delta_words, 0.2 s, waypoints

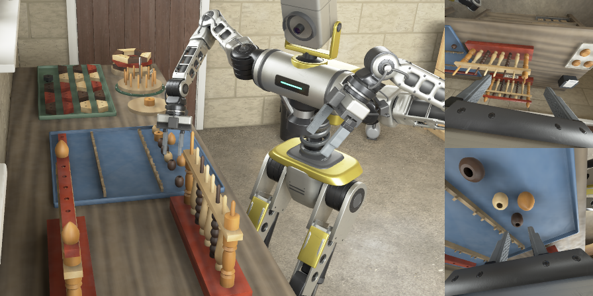R -114 845 1741, -3 93 -38, 100 0 -6, 38. L 247 523 1182, -53 85 -6, 11 0 -99, 110. Base. Camera 918, 3 43 90, 100 -6 0

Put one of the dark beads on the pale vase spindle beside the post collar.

R down 2 away 2 tipaway 0 L right 0 B500500500
